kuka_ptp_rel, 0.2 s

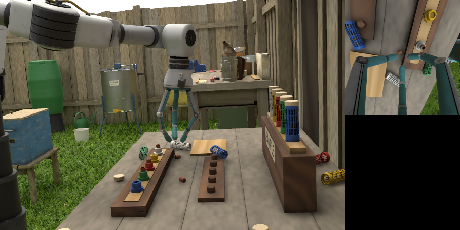R joints 71 9 -85 75 77 -90 -102, 594 45 863, -11 -1 -99, -97 22 11, 28, tips 0 -21 200, 18 10 200, -18 10 199. Torso joints 428. Base. Camera 844 -1109 1119, -21 96 -16, 98 20 -7

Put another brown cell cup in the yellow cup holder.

PTP_REL {A1 0.08, A2 -1.32, A3 -0.41, A4 -2.70, A5 0.61, A6 0.22, A7 -9.37}
GRIP(28.2)
